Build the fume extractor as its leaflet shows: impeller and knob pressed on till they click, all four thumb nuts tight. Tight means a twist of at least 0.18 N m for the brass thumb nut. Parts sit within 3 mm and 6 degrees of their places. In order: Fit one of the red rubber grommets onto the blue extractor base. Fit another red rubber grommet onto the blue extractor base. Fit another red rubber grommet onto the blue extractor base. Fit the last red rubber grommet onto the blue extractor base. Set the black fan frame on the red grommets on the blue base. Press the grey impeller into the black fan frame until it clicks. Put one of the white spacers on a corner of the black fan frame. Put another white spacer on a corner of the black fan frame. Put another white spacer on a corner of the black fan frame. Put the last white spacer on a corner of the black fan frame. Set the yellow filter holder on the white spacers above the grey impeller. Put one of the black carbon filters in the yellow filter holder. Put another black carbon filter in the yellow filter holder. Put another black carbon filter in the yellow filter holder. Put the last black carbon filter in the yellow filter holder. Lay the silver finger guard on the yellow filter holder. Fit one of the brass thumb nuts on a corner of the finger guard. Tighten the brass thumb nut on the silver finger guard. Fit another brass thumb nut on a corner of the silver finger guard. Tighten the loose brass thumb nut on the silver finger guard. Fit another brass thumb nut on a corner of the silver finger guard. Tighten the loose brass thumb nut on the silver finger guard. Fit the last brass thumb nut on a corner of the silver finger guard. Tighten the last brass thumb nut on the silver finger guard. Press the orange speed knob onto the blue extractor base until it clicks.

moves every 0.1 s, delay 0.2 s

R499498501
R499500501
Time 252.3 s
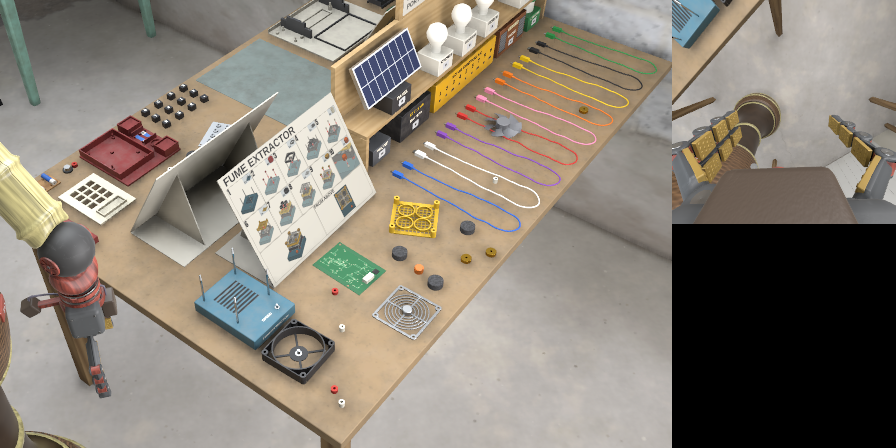C545 R404794468500600500526500404132e335653500

R498506501e503508500
R498513501e502516500
R498519501e502522500
R499522501e504524499
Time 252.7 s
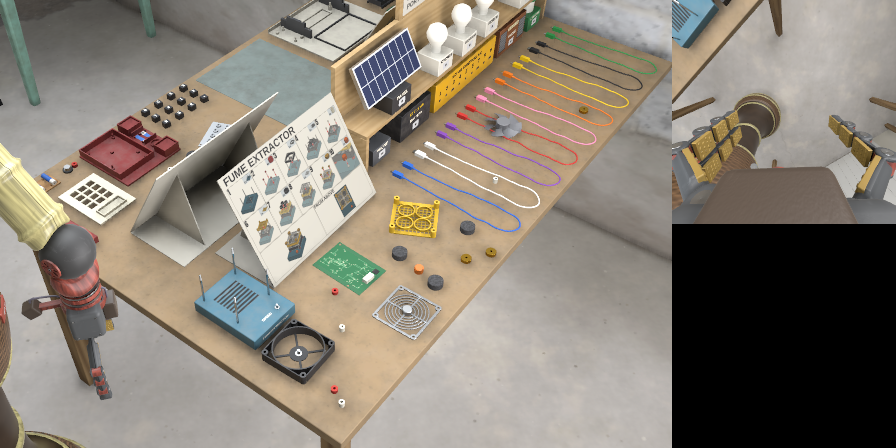C545 R404796468500600500526500404132e335654500

R499524501e505524498
R499521501e504523499
R498519501e502522500
R498518501e501521500
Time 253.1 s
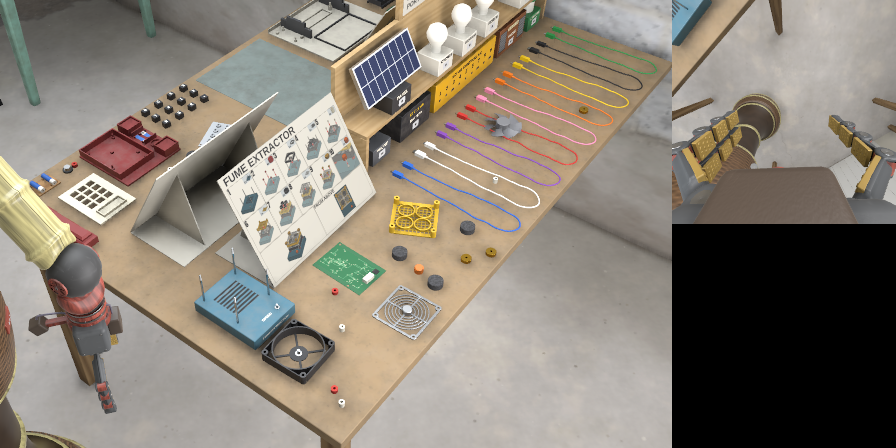C545 R404807468500600500526500404132e336663499

R498518501e502521500
R499518500e502521499
R499519500e503522499
R498519501e502522500
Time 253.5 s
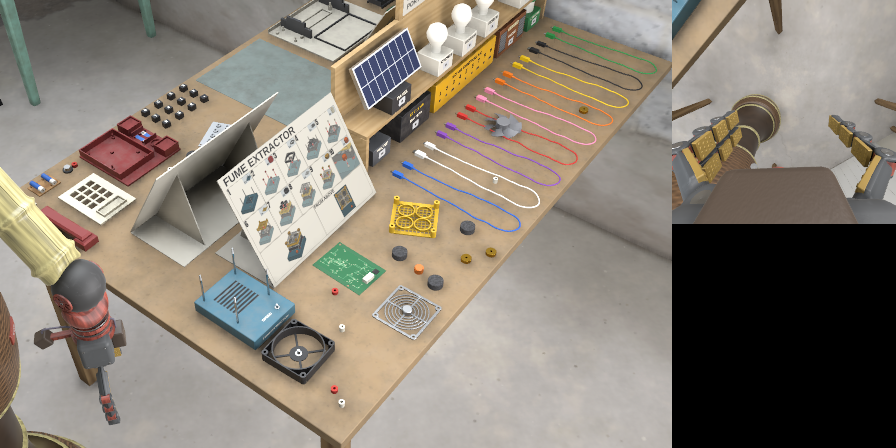C545 R404815468500600500526500404132e335672499

R498518501e501521500
R498518501e502521500
R499515501e501520500
R499510501e499516501
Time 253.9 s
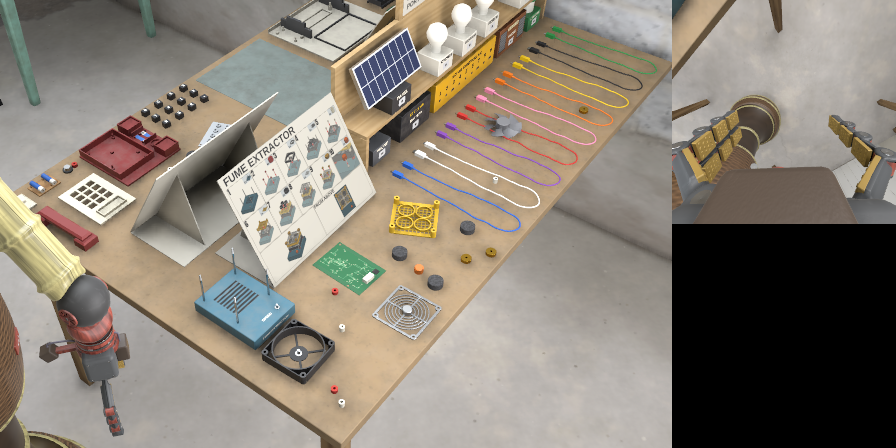C545 R404825468500600500526500404132e335681499

hold
hold
hold
hold
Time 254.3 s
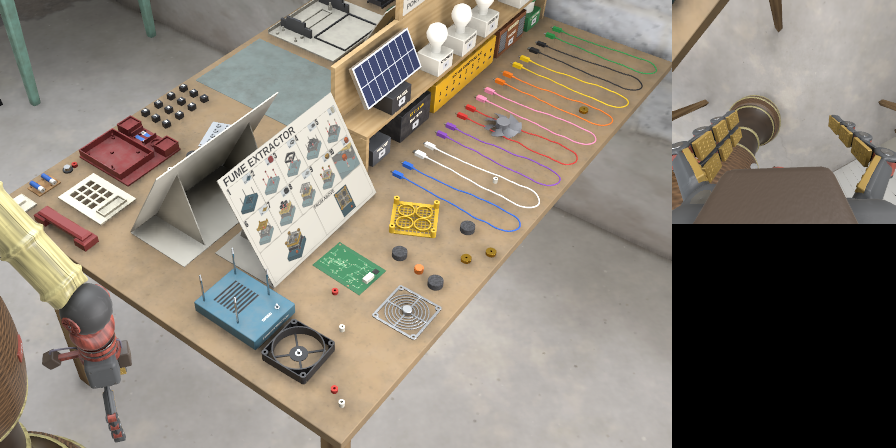C545 R404829469500600500526500404132e334687500

hold
hold
B504501504
B510503510
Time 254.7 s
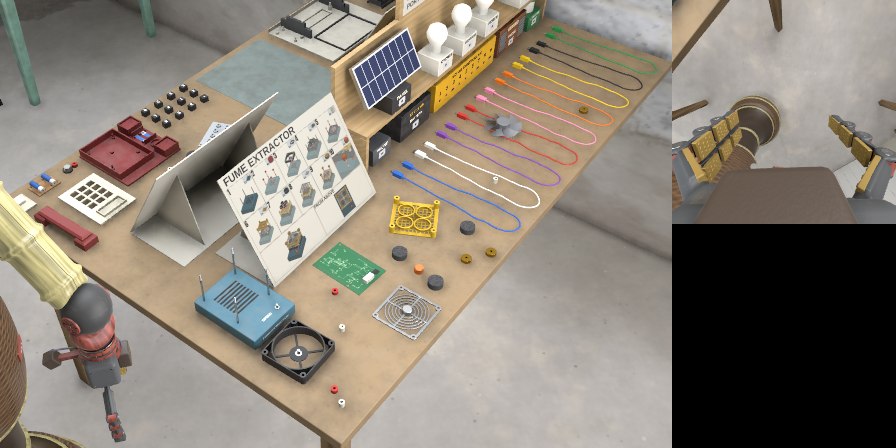C545 R404829468500600500526500404132e335687500

B517505517
B523506523
B528508529
B533509534
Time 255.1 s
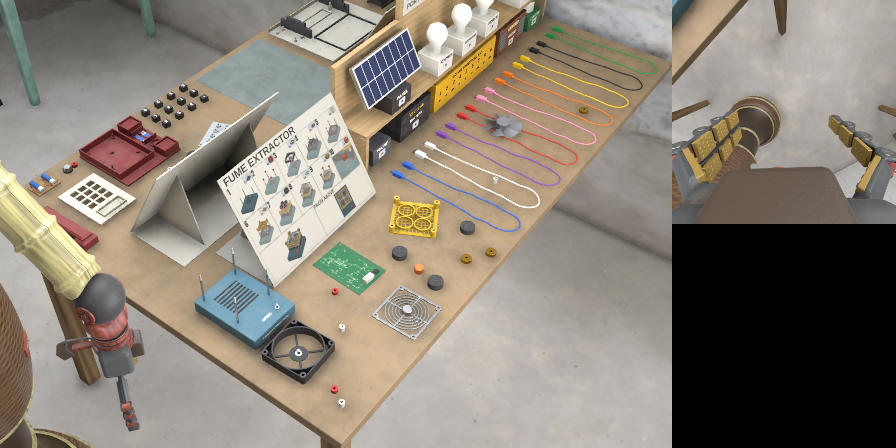C545 R408829474500600500529500404132e339687503

B537510537
B539512539
B540512541
B541512541
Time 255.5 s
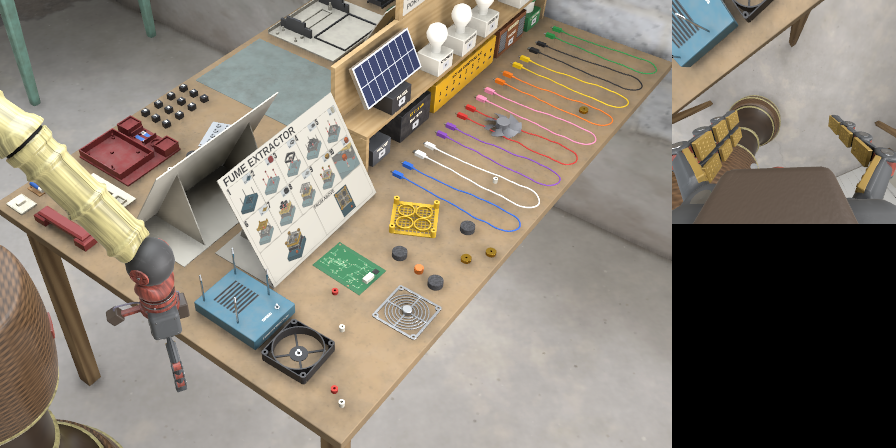C545 R427829497500600500540500408132e353687517

B540512540
B537511537
B533510534
B529508530
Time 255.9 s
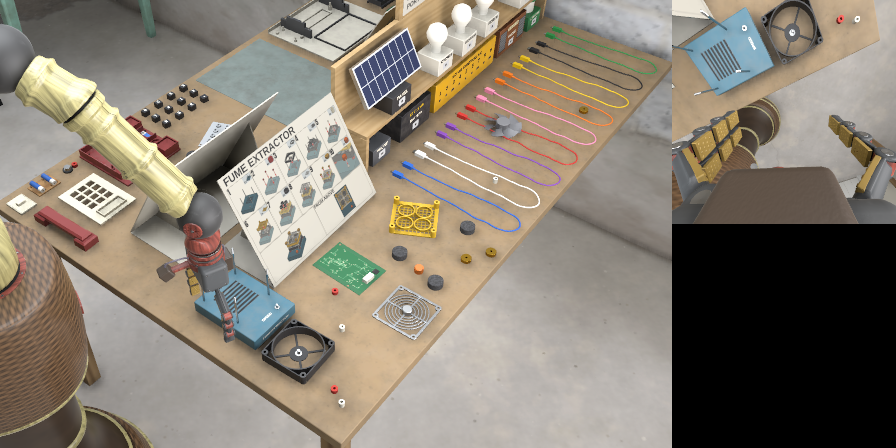C545 R444829526500600500550500414132e367687535

B524506524
B518505518
B512503511
B505501505
